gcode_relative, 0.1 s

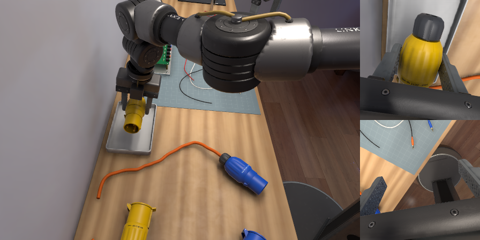R 517 104 274, 0 0 -100, 0 -100 0, 110. L 594 535 92, 10 6 -99, -71 -69 -11, 55. Camera 147 846 631, 45 -51 -73, -68 -73 9

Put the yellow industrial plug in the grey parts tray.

T2 G91 G1 X4.2 Y-0.1 Z-7.8 A0.1 B-0.1 C0.2 S45.0
